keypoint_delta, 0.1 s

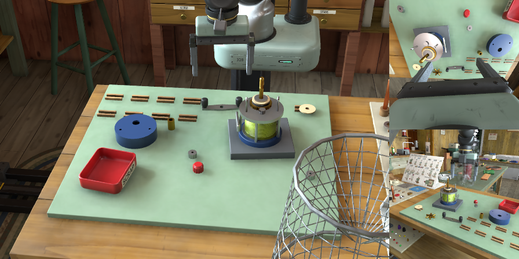R 41 650 1107, 0 100 0, -100 0 0, 109. Base. Camera 855, -2 59 80, 100 3 0

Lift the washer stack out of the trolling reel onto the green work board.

R551487497501500499501501499
